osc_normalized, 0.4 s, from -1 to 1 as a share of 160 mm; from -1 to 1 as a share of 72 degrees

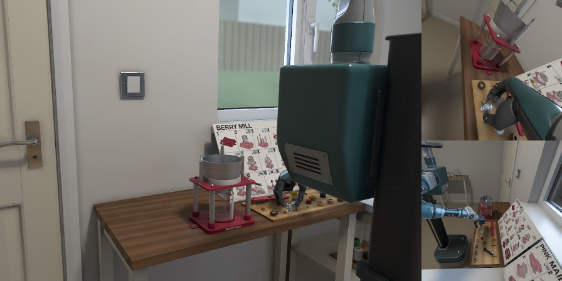R 434 -230 46, 0 1 -100, 61 79 0, 29, tips 15 25 124, 24 69 126, 6 69 125, -10 40 66, -22 39 60. Base. Camera -410 549 445, 86 -49 -18, -49 -87 2

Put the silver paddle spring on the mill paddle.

[-0.003, 0.003, -0.027, 0.000, 0.000, 0.000, 0.39, 0.000, 0.000, 0.000, 0.000, 0.000, 0.000, 0.000, 0.000, 0.000, 0.000, 0.000, 0.000, 0.000, 0.000, 0.000, 0.000, 0.000, 0.000]
